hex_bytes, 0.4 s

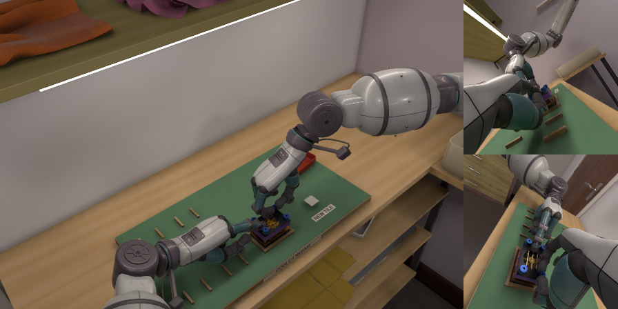R 75 737 702, -1 100 1, -91 0 -42, 0, tips 25 46 133, 32 72 135, 9 56 78. L -17 774 615, 47 79 38, -61 61 -51, 0, tips 45 -95 117, 40 -136 150, 8 -50 80. Base. Camera 799, -2 63 78, 100 3 0

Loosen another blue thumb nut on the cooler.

8048098097F87FC752FFF80B80E7F68027FA7EF800800800800800800800800800FFF800800800800800800800800800800800800
